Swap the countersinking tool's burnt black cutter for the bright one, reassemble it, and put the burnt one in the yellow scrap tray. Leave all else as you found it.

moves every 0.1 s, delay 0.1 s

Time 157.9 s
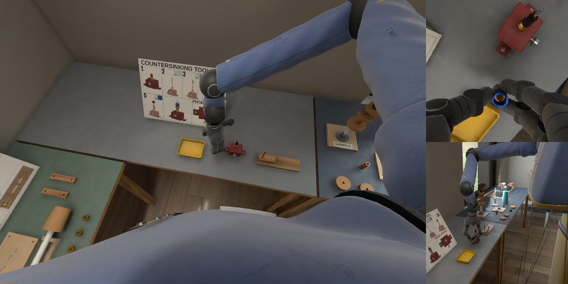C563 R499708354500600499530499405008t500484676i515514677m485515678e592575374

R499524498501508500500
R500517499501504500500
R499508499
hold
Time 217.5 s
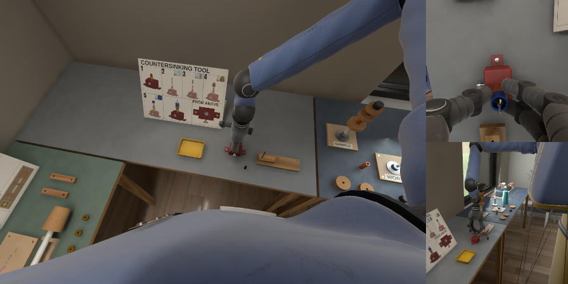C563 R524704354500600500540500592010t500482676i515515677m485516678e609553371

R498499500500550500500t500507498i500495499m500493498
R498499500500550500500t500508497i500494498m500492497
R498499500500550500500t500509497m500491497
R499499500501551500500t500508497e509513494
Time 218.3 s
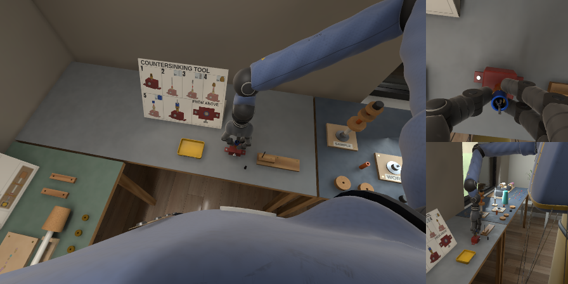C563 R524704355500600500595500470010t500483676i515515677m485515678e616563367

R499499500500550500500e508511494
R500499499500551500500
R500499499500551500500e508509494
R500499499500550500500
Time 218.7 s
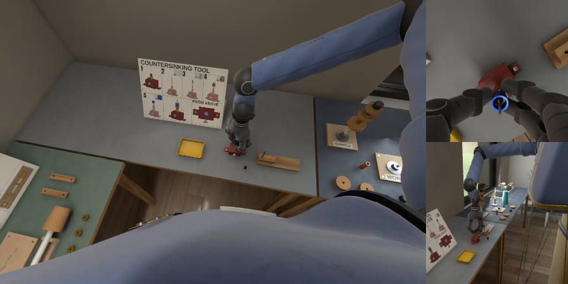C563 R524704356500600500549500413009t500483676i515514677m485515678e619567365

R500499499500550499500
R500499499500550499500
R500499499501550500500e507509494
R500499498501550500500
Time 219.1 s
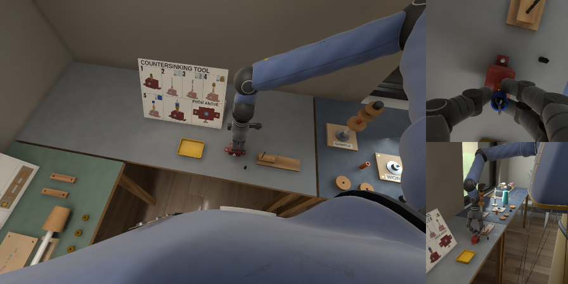C563 R525704356500600500478500403009t500483676i515514677m485515678e621572363

R499499498500549500500
R499499498500548500500e507509494
R499499498500548500500
R499499498500549500500
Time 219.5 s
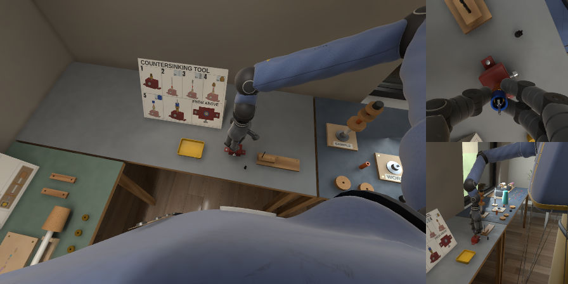C563 R525704356500600500419500441009t500482676i515514677m485514678e623576361

R499499498500549500500e506509494
R499499497500548500500
R499499498500548500500
R499499498500548500500e504509494
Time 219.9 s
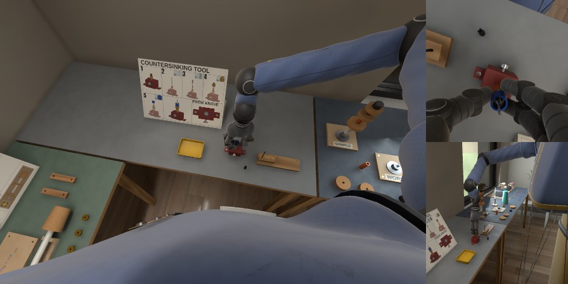C563 R525704355500600500400500509009t500482676i515514677m485514678e625580358

R498499497500548500500
R498499497500548500500
R498499498500548500500e503508495
R498500498500548500500
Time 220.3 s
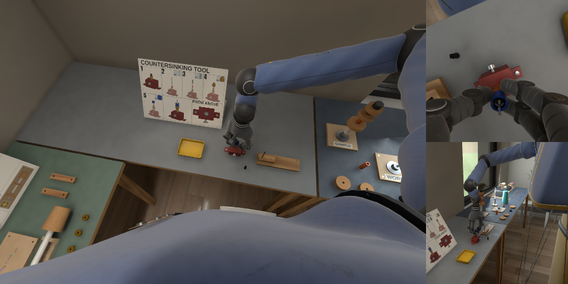C563 R525704355500600500431500572009t500482676i515514677m485515678e626583357

R497499498500547500500i500497499m500493498
R498499498500538500500t500504499i500498500m500497499e502506496
R498500498500523499500t500499500i500501500m500500499
R498499498500511500500t500498500i500502500m500501500
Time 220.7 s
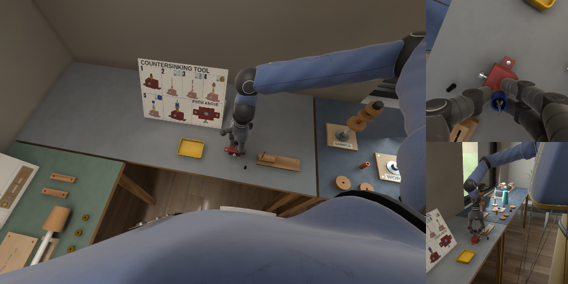C563 R525704355500600500484500599010t500482676i515515678m485515678e626586356

Rt500497500i500503500m500502500
Rt500496500i500504500m500503500
Rt500497500
Rt500499500
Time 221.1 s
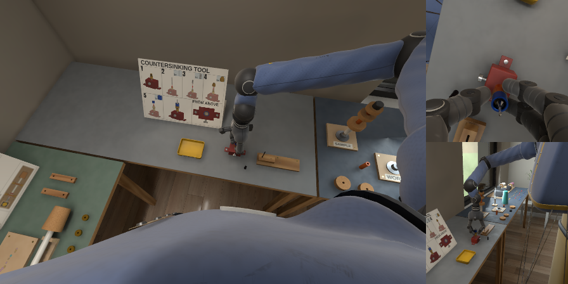C563 R525704354500600500490500599017t500478676i515518677m485519678e627586356

R499499500500496499500m500501500
R500499500500490499500
R500499500500476500500i500501500m500502500
R500499499500462500500t500499500i500502500e503493501
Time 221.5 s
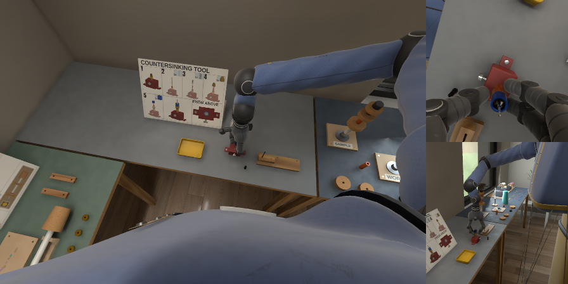C563 R525704355500600500479500598019t500478676i515519677m485520678e626586356

R500499499500454500500
R500498500500452500500
R500498500500452500500e501492502
R500498500500452500500
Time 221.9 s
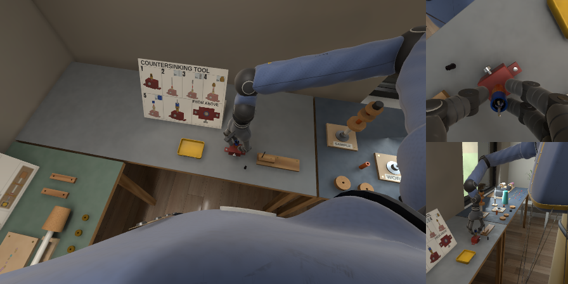C563 R525704355500600500423500564021t500477676i515521678m485522678e626582357

R499499500500452500500i500501501e500491503
R499499500500452500500
R499498500500452500500e499491503
R499498500500452500500
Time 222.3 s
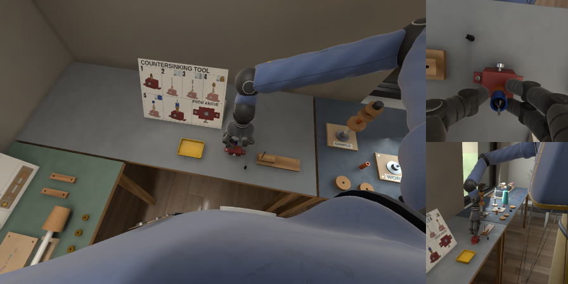C563 R525704355500600500400500498022t500477676i515522678m485522678e625579359

R499498500500452500500e498489504
R499499500500452500500
R498499500500452500500
R498498500500452500500e497490504
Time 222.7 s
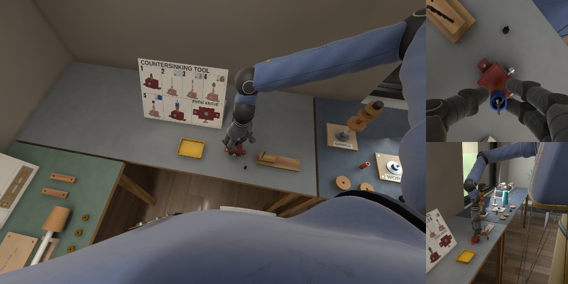C563 R525704356500600500426500433022t500477676i515522678m485522678e623575361

R498498500500451500500
R498499499500450500500
R498499499500450500500e496490504
R498498499500450500500
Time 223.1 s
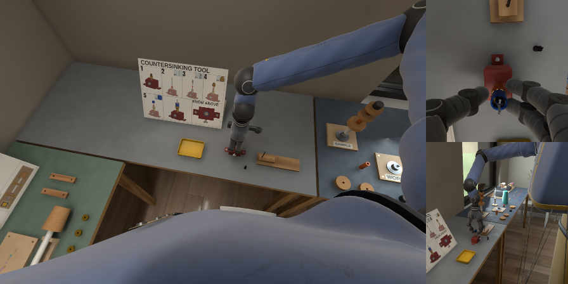C563 R525704356500600500490500401022t500477676i515522678m485522678e620570364

R498498499500450500500
R499499498500450500500e495490504
R498498498500449500500
R498498498500449500500
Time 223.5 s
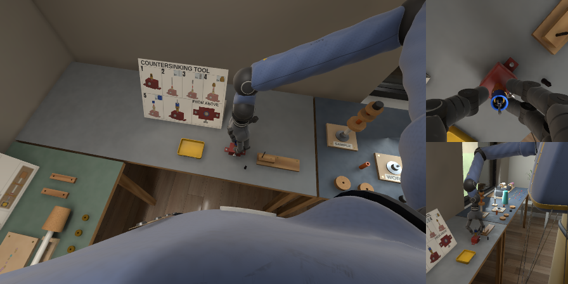C563 R524704356500600500560500420022t500477676i515522678m485522678e617566366

R499498498500450500500e495488504
R499499498500450500500
R499499498500450500500
R499499498500450500500e496488504
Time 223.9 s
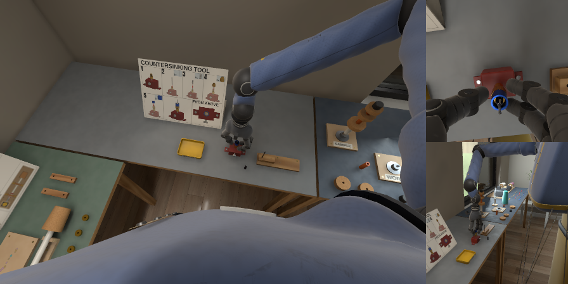C563 R524704355500600500598500482022t500477676i515522678m485522678e614561368

R499498498500450500500
R499498498500450500500
R500499498500450500500e494489503
R501499498500449500500
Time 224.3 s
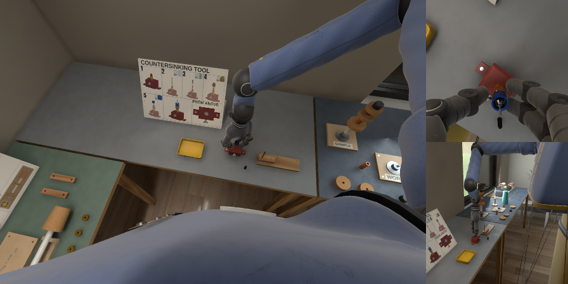C563 R524704355500600500585500553022t500477676i515522678m485522678e611556370

R500498499500449500500
R500498499500456500500t500505500i500494500m500495500
R500498499500471500500e496490502
R500499499500485500500t500505500i500494500m500495500
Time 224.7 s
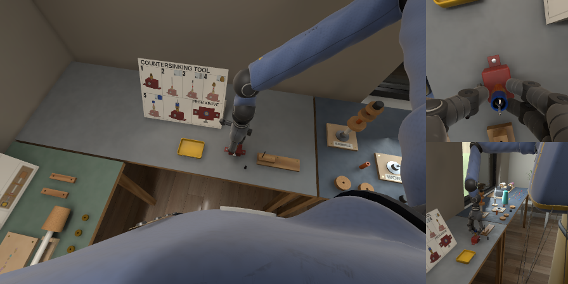C563 R524704355500600501533500594017t500479677i515519679m485519678e608551372

R499499498500494500500t500499500i500494500m500494500
Rt500499500i500494500m500494500
Rt500503499i500497499m500497499
Rt500515494i500490495m500490495
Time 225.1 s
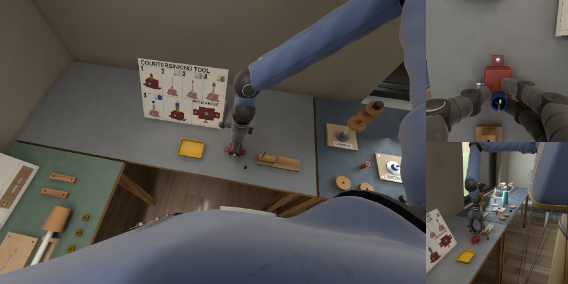C563 R525704355500600501525500597012t500480677i515514679m485515679e607550372

R499499498500502500500t500524489i500483491m500483491
R499499499500507500500i500483492m500483492
R499498499500518500500t500518492i500486494m500486494
R499498499500533500500
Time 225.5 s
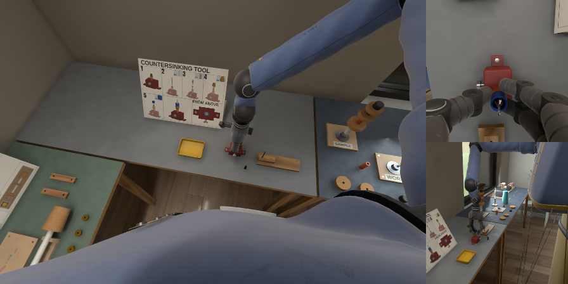C563 R524704354500600500537500593008t500483676i515512677m485514678e608552372

R498498499500544500500t500519492m500485494
R498498500500549500500t500521490i500484493m500483493e510511495
R498498500500549500500t500524488i500482491m500480491
R498498500500549500500t500525487i500481491m500479490
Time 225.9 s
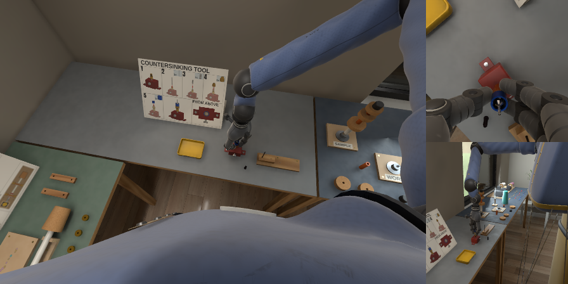C563 R524704355500600500587500549008t500483676i515512677m485514678e612557370

R499498500500549500500
R499498500500549500500t500525488e510511494
R499498500500549500500
R499498500500550500500
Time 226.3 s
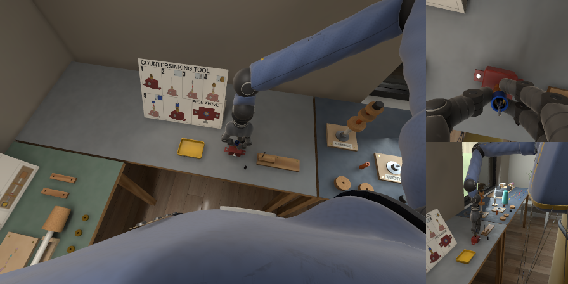C563 R524704355500600500598500479007t500484676i515512677m485514677e615562368

R499498500501550500500e508511494
R499498499501549500500
R499498499500549500500
R500498499500549500500e508509494
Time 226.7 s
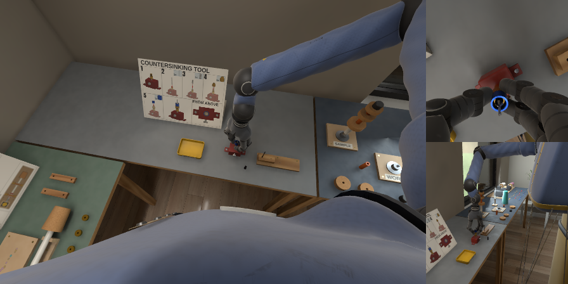C563 R524704356500600500558500419007t500484676i515512677m485514677e618567365

R500498499500549500500
R499498499500549500500
R499498499500549500500e508509494
R499498499501550500500
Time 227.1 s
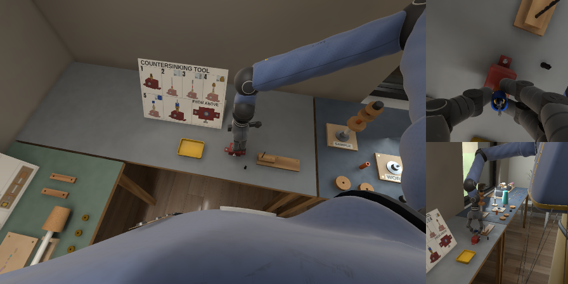C563 R525704356500600500490500400007t500484676i515512677m485514677e621571363

R499498498501550500500
R499498498500549500500e507509494
R499498498500549500500
R499498498500549500500
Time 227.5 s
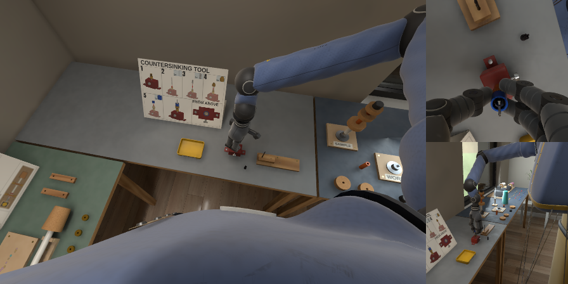C563 R525704356500600500426500433007t500483676i515512677m485514677e623575361

R499498499500548500500e506508494
R499498499500547500500
R499498500500545500500
R499498500500542500500
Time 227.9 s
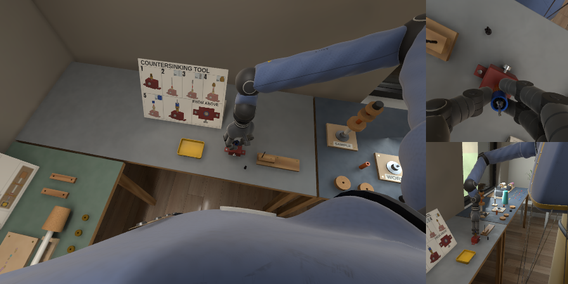C563 R525704355500600500400500495007t500484676i515512677m485514677e625579359

R499498500501538499500e503505497
R499498500501535499500
R499498500500532500500
R499498500500528500500m500481491
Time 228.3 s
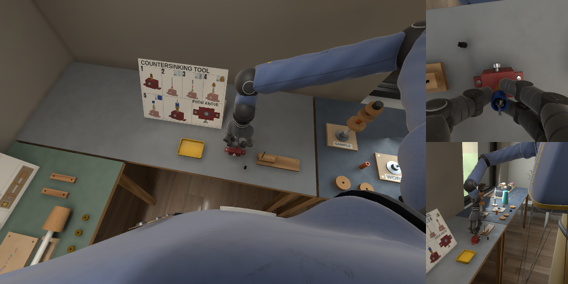C563 R525704355500600500411500546006t500484676i515512677m485514677e626582357

R500498500501522500500e503500498
R500498500501516500500
R500498501500509500500
hold
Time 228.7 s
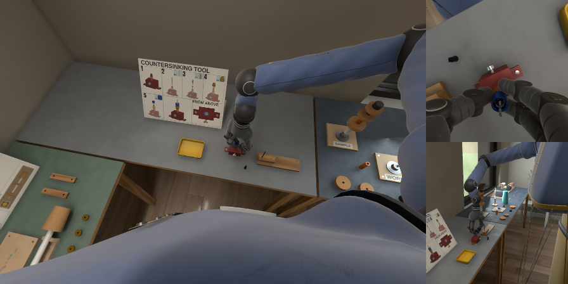C563 R525704355500600500425500566006t500484676i515510677m485515677e626583357

hold
R500498501500508500500i500485493m500479491
R500498501500515499500
R501498501501516499500
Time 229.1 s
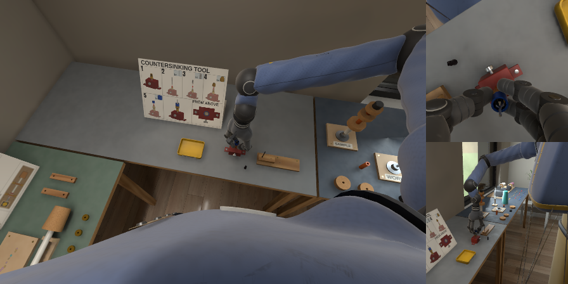C563 R525704355500600500432500574005t500484676i515508676m485516678e626583357

R501498501501513500500t500525487m500477490
R501498501500508500500
Ri500489494m500476489
hold
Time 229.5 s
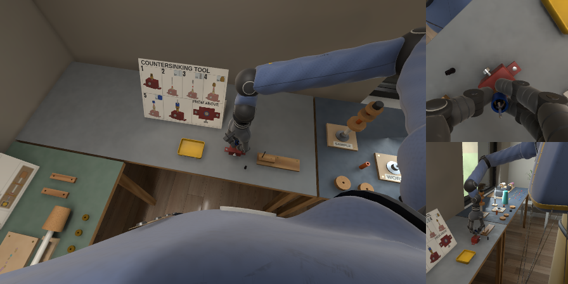C563 R525704355500600500442500581004t500484675i515505675m485516678e626584357

Ri500492496m500475489
R499499499
hold
hold
hold
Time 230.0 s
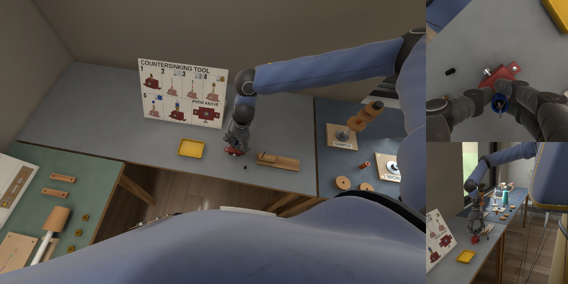C563 R525704354500600500442500581004t500485675i515505675m485517678e626584357

R499499499
Ri500494497m500474488
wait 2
Rt500523489i500495498m500475489
Rt500512495i500497499m500488495
Rt500499500i500501500m500499500
Rt500498500i500502500m500501500
R499499499t500497500i500503500m500502500
Rt500497500i500504500m500503500
Rt500494500i500513502m500505500
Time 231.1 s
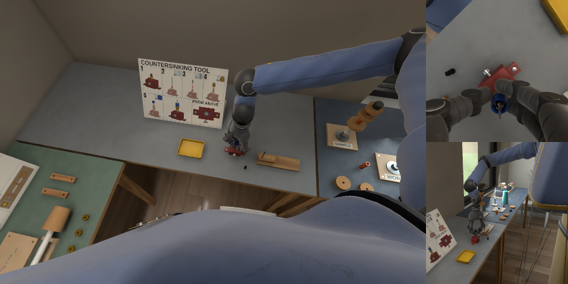C563 R525704354500600500442500581010t500481676i515507675m485520678e626584357

Rt500496501i500518503m500505500
Ri500519503
Rt500499501i500509502m500500499
Rt500499500i500501501m500499500
